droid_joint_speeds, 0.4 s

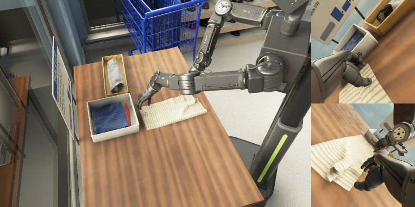R joints 90 17 -129 103 29 -29 76, 451 37 855, 1 2 -100, 58 81 2, 40, tips 13 13 104, 18 66 106, 3 66 106, -11 66 102, -23 68 92. L joints 78 19 -119 58 53 -62 102, 643 218 823, -4 8 -100, -77 -64 -2, 38, tips 13 -14 105, 17 -64 106, 3 -65 105, -10 -65 102, -23 -67 92. Torso joints 776. Base. Camera 127 1059 1906, 31 -60 -74, -90 -43 -3

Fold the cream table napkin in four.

[0.00, 0.00, 0.00, 0.00, 0.00, 0.00, 0.00, 0.51, 0.000, 0.000, 0.000, 0.000, 0.000, 0.000, 0.000, 0.000, 0.000, 0.000, 0.000, 0.000, 0.000, 0.000, 0.000, -0.05, -0.03, 0.01, -0.08, -0.01, 0.04, -0.01, 0.53, 0.000, 0.000, 0.000, 0.000, 0.000, 0.000, 0.000, 0.000, 0.000, 0.000, 0.000, 0.000, 0.000, 0.000, 0.000, 0.000, 0.000, 0.000, 0.000]
